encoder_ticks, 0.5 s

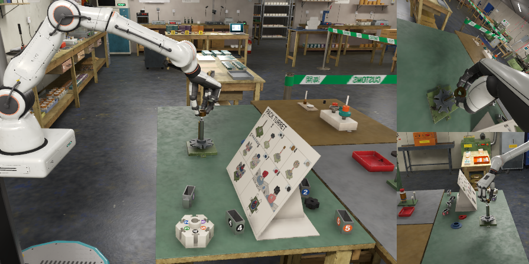R joints -12 31 83 22 46 -69, 727 247 1049, 0 1 -100, 67 74 1, 27, tips 21 37 176, 35 85 178, 8 86 178, -14 60 80, -31 59 72. Torso joints 569. Base. Camera 739 -1070 1489, -2 92 -38, 100 3 1
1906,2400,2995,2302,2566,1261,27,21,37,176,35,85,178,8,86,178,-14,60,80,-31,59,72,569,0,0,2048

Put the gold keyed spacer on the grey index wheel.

1901,2419,3006,2321,2534,1253,12,23,68,166,31,70,172,8,72,171,-14,61,79,-30,59,73,569,0,0,2048
